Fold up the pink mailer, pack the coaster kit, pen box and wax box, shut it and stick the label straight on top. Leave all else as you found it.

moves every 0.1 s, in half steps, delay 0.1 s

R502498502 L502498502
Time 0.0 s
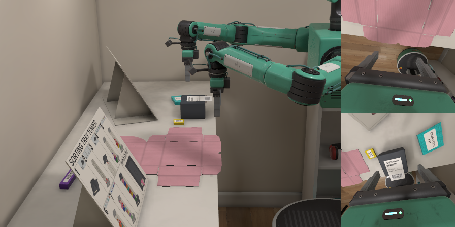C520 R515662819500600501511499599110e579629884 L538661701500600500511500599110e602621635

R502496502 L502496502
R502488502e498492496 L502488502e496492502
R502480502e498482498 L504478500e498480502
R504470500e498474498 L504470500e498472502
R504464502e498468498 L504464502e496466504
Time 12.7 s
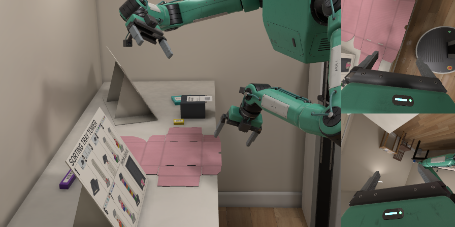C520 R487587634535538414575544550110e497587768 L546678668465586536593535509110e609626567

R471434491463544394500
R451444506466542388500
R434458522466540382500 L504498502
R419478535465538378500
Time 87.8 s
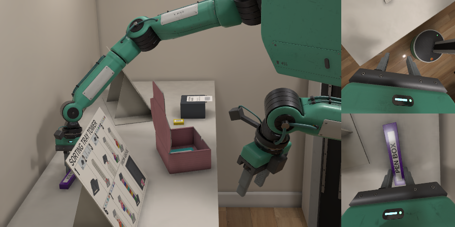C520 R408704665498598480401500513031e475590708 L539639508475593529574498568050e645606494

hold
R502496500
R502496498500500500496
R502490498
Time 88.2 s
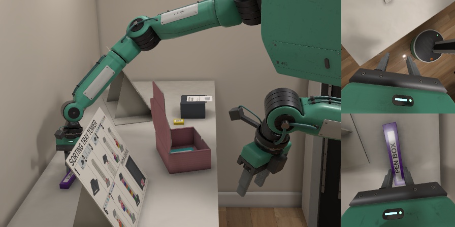C520 R408704665497598479401500513029e475590708 L539639508475593529574498568050e645606494

R502474500
R504452500
R504422500e497450528
R502406500e499442532
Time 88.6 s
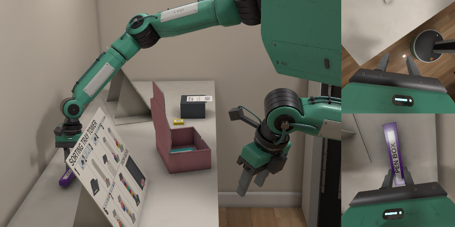C520 R408699665497598480401500513029e475587711 L539639508475593529574498568050e645606494

R502432500
R504474500
hold
hold
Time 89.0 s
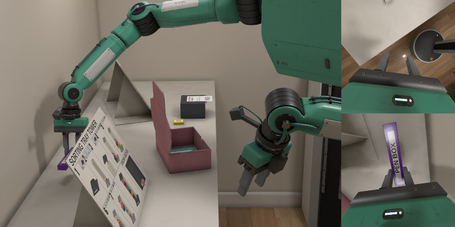C520 R408686665497598479401500513029e475578716 L540639508475593529574499568050e645606494

hold
hold
R504470504
R503442510
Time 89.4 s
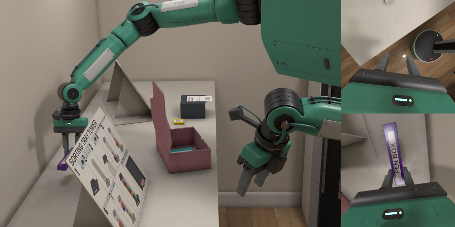C520 R408687665497598479401500513029e475578716 L539639508475593529574498568050e645606494

R506410519
R514392521
R522378520
R529376515500498498500
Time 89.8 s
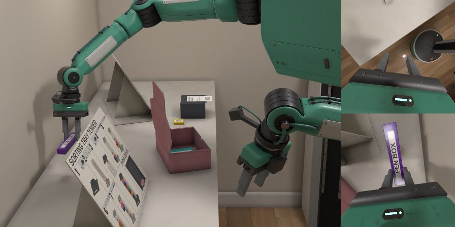C520 R409670669497598479401499513029e479571726 L539639508475593529574498568050e645606494

R539378512500496498500
R547380508
R559386509500494500500
R567392512500492500500
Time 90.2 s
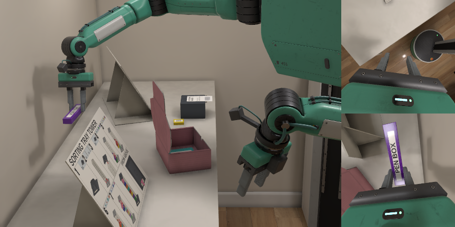C520 R416645671497598479401500511029e488565740 L539639508475593529574498568050e645606494

R573412511500492498500
R576434503500492498500
R580458483500492498500
R582472459500490498500
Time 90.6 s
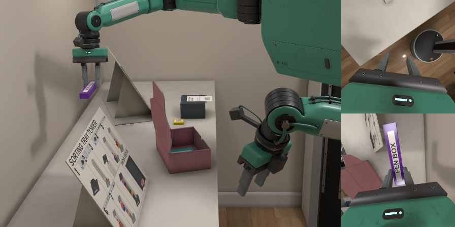C520 R431627674498598480400499506029e498563750 L540639508475593529574498568050e645606494

R584480433498490500500
R586484415498490500500
R583488403500492498500
R578490397500492498500
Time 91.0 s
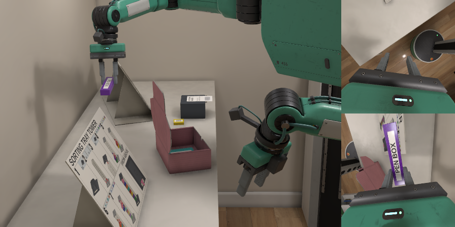C520 R448622661499598479400499499029e499563751 L539639508475593529574498568050e645606494

R574492396500492500500e445496443
R570494396500494500500e444490435 Le498496500
R563496407498494500500e446492431
R549496424498496500500e457494440
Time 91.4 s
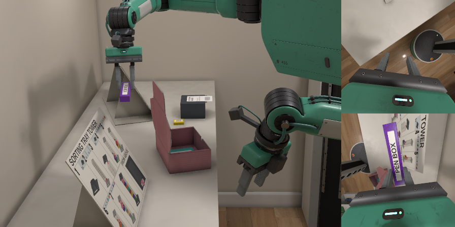C520 R463621639501598480400500494029e488562740 L539639508475593529574498568050e645606494

R532496457
R513496485
hold
hold
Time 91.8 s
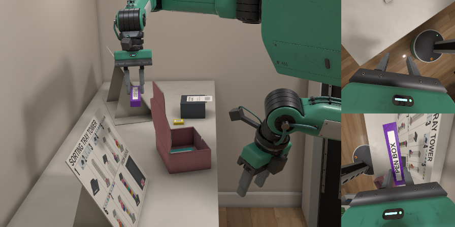C520 R469621628502598479400500492029e483561732 L539639507475593529574498568050e645606494

hold
hold
R500498498
hold
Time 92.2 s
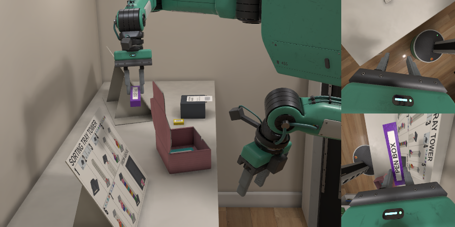C520 R469621629502598479400500492029e483561732 L539639508475593529574498568050e645606494

R502498500
hold
hold
B499498498
B494492492
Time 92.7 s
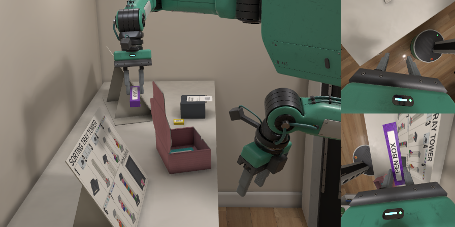C520 R469621628502598479400500492029e482561732 L539639508475593529574498568050e645606494

B487483482
B479474472
B473467464
B467460457
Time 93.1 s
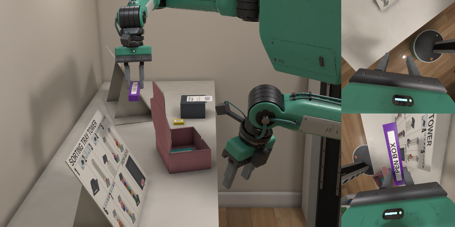C520 R468621647500598480400500499029e486561747 L531640522477592531578498563050e638606501

B463455451
B459451446
B456449443
B455447442
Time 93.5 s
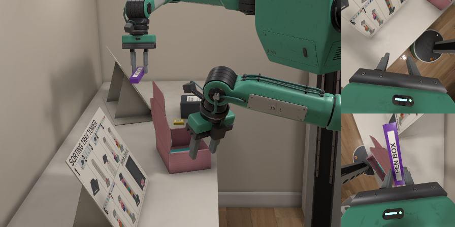C520 R470621695497598479401500513029e502561788 L514639562482592533586498551050e617606524

B456448443
B458450445
B461454449
B466459455
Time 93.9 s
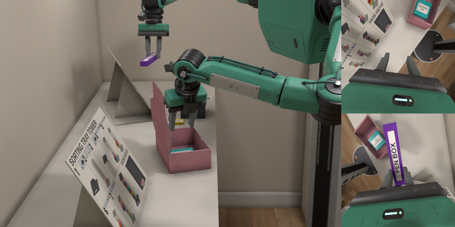C520 R481621748494598480404500529029e528561834 L502639610488593536593498536050e598606554

B472465462
B478472469
B484480478
B492489488
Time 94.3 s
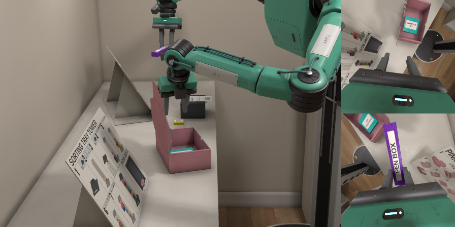C520 R492621780492598480408500539029e549561863 L499639640491593537596499526050e587606577

hold
hold
hold
hold
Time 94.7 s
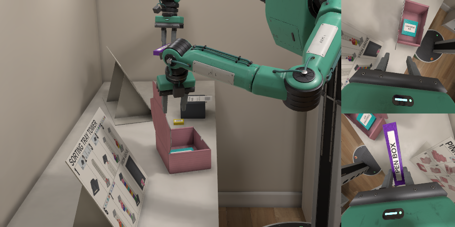C520 R493621782492598481408500540029e553561868 L498640643492592537597498525050e585606582

hold
hold
hold
hold
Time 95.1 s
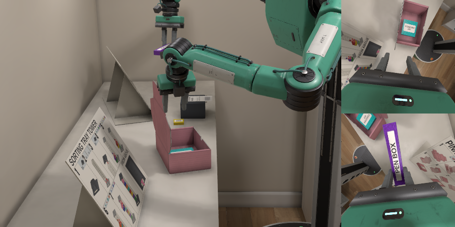C520 R493621783492598481409500540029e554561868 L498639644492593537597499525050e585606582

hold
hold
R508512479500494500500
R512530455500486500500
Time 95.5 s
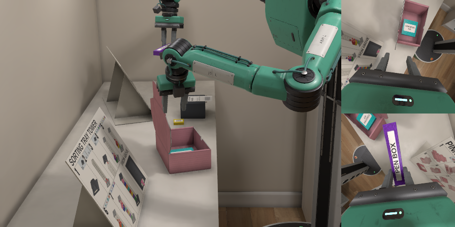C520 R493621783492598481408500540029e554561868 L498639643492593537597498525050e585606582

R517550427500480500500
R520564409500474500500
R523572400500472502500
R523574398500470502500e414520428
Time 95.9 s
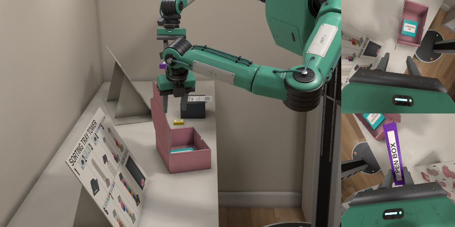C520 R496633767495598480403500525029e543563861 L498639643492593537597498525050e585606582

R524574396498470500500
R521572398498470500500
R521574398500474500500
R520574395500476502500
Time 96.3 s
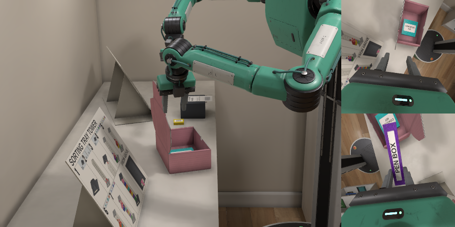C520 R500649745500598479400500503029e525569845 L498639643492593537597498525050e585606582

R518572395498478502500e439544394
R518572395498480500500
R517574399500480500500
R519578403500480502500
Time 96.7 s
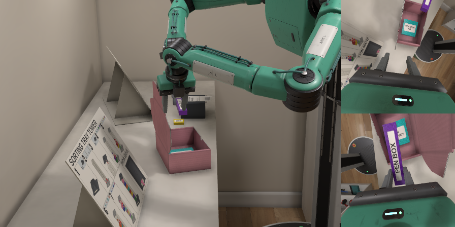C520 R503665722503598480401501487029e512578824 L498639643492593537597498525050e585606582

R518576417498484502500
R516574433498490500500e489548419
R512572453500494500500
R509574469500498502500
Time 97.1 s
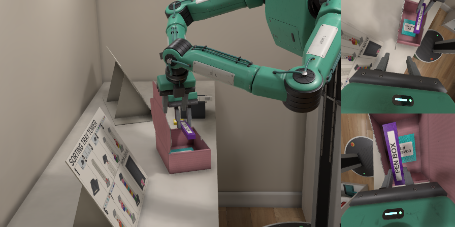C520 R507682705505598480403501477029e507590804 L498639643492593537597498525050e585606581

R507572485
R502562498
R502546502
R502530504
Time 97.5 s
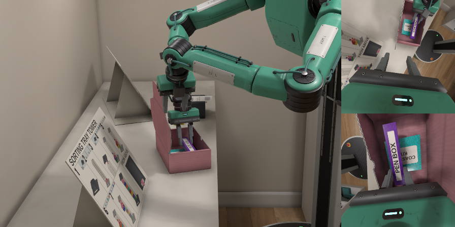C520 R507696702505598480403500477029e509599796 L498639643492592537597498525050e585606581

R502514502
R502502500500500500519
hold
hold
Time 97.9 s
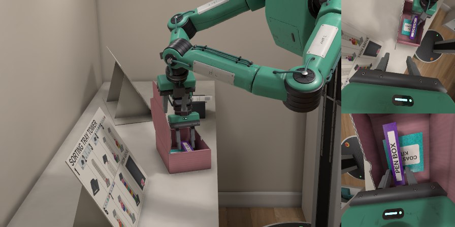C520 R508699702505598480403500477048e510602796 L498639643492592537597498525050e585606581

hold
R500492502
R500464502e491476505
R502434502e487460511
R502416502e487454515
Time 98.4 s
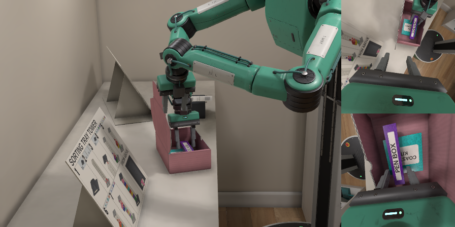C520 R507696702505598480403500477048e509600796 L498639643492592537597498525050e585606581

R501418510502502500500e488456519
R498438540504506500500
R495464576508508501500
R492480608508508501500
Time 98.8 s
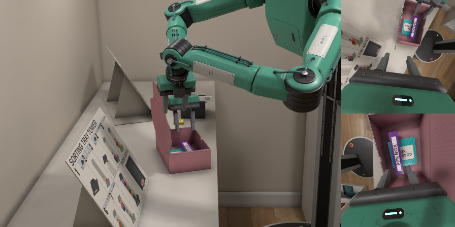C520 R507681705504598481402500479048e507590802 L498639643492592537597498525050e585606581

R491486624508508501500e524468595
R490490634508508501500e533468601
R490492632508508501500e539470598
R492494632508508501500e546472595
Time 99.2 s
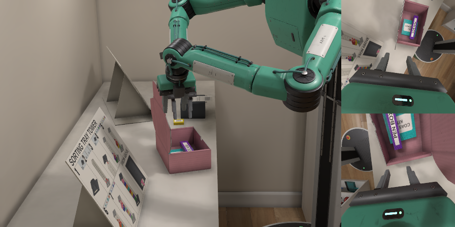C520 R505677730502599486401500484048e512584822 L498639643492592537597498525050e585606581

R490496630508508501518e550474589
R490506630510510501500e551480579
R490518628512512501529e550488567
R491534620512512501500e543494552
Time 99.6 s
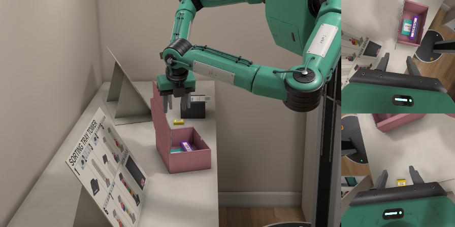C520 R503677757501600492400500491066e523578841 L498639643492592537597498525050e585606581

R492546610512512501500
R494548584508508501500
R497540560
R499522530
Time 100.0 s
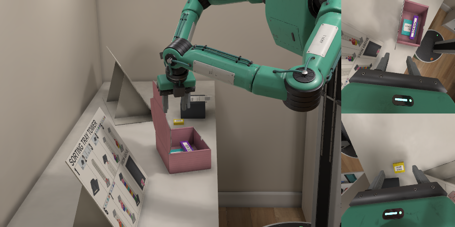C520 R501686780500600499400500499080e532578851 L498639643492593537597498525050e585606582

R503506510
hold
hold
hold
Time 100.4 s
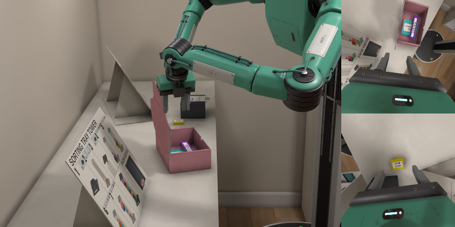C520 R501689784500600500400500499080e533579852 L498639643492593537597498525050e585606582

R504526500
R506552501500502500500
R506558501
R502546500
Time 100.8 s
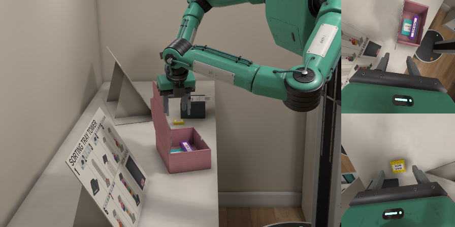C520 R501696784500600500400500500080e532582850 L498639643492593537597498525050e585606582

R502536500e486516481
R504526498
R502512500
hold
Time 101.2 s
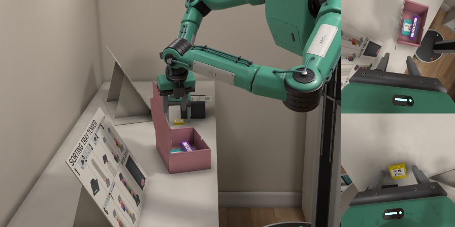C520 R501704784500600500400500500080e530585847 L498639643492593537597498525050e585606582

hold
R502498498500500500496
hold
R502498500500500500496
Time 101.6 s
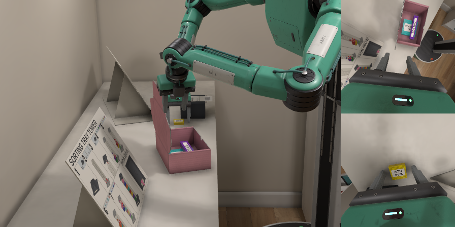C520 R501704784500600500400500500076e530586847 L498639643492593537597498525050e585606582

hold
R502498500500500500496
hold
R502498498500500500496
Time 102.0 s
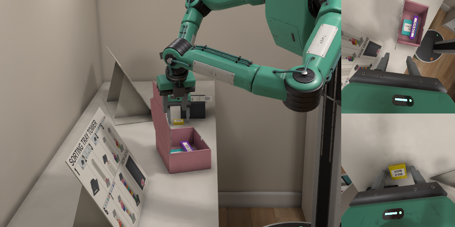C520 R501704784500600500400500500068e530586847 L498639643492593537597498525050e585606582

hold
R502498500500500500496
hold
R502498500502500502496
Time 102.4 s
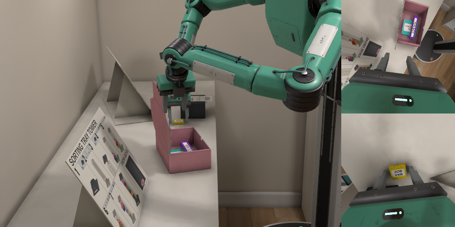C520 R501704784500600500400500500060e530586847 L498639643492593537597498525050e585606582

hold
R502498500500500500496
hold
R500498500500500500496
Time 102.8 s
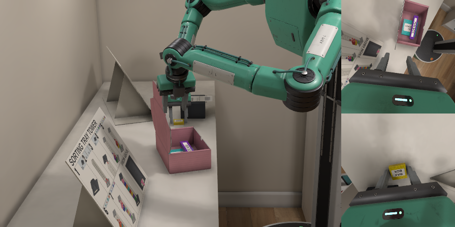C520 R501704785500600500400500500052e530586847 L498639643492593537597498525050e585606582

hold
R502498498500500500496
hold
R502498500500500500496
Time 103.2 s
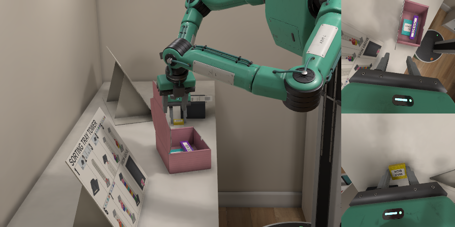C520 R501704784500600500400500500045e530586847 L498639643492593537597498525050e585606582

R502498500
hold
R502496500500500500506
R502492500
R502482500
R502470498
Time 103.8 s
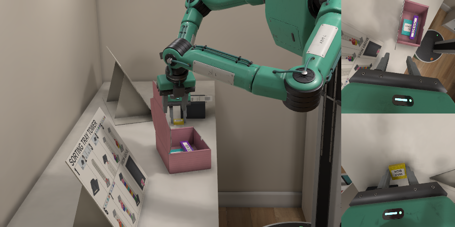C520 R501704784500600500400500500044e530586847 L498639643492593537597498525050e585606582

R502456496
R503446490
R502432478
R503428472
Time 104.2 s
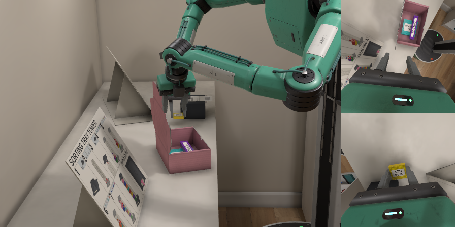C520 R501695784500600500400500500044e532582850 L498639643492593537597498525050e585606582

R502450478
R503482490
hold
hold
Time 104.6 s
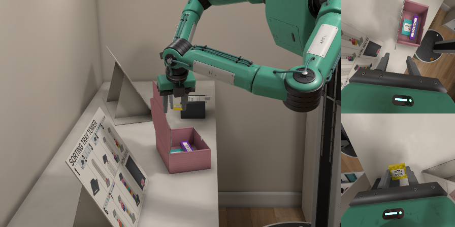C520 R501686779500600500400500500044e532579851 L498639643492593537597498525050e585606582

R502498500
hold
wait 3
R504498502
hold
